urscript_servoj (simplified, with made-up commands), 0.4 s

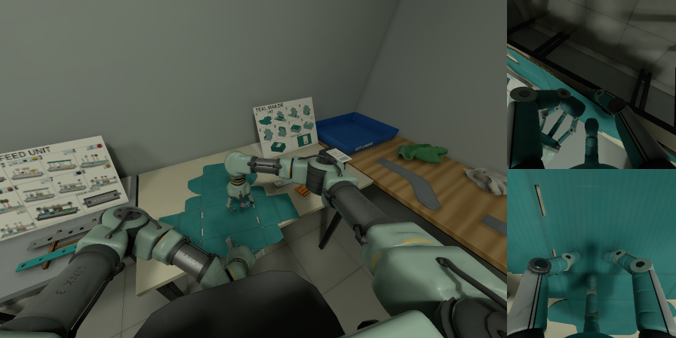R joints 75 17 -89 75 104 -99 29, 568 -83 819, 4 -1 -100, 51 86 2, 40, tips 0 -28 147, 24 14 147, -24 14 147. L joints 70 4 -119 125 56 -116 138, 372 -58 802, 61 -22 -76, -62 46 -64, 10, tips 0 1 147, 16 -9 108, -17 -9 108. Torso joints 367. Base. Camera 104 -22 1411, 74 -19 -65, -25 -97 0
right: servoj([1.3010, 0.3041, -1.5469, 1.3010, 1.8191, -1.7199, 0.5052])
right: rq_move(182)
right: set_thumb([0.000, -0.028, 0.147])
right: set_index([0.024, 0.014, 0.147])
right: set_middle([-0.024, 0.014, 0.147])
left: servoj([1.2212, 0.0731, -2.0796, 2.1856, 0.9753, -2.0163, 2.4039])
left: rq_move(238)
left: set_thumb([0.000, 0.001, 0.147])
left: set_index([0.016, -0.009, 0.108])
left: set_middle([-0.017, -0.009, 0.108])
set_torso([0.367])
set_base([0.000, 0.000, 0.0000])

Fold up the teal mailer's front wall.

right: servoj([1.2766, 0.3041, -1.5463, 1.2949, 1.7837, -1.6899, 0.4911])
right: rq_move(183)
right: set_thumb([0.000, -0.024, 0.147])
right: set_index([0.026, 0.017, 0.149])
right: set_middle([-0.025, 0.014, 0.147])
left: servoj([1.2952, 0.0943, -2.0197, 2.2652, 1.0696, -2.1010, 2.4290])
left: set_thumb([0.000, -0.001, 0.146])
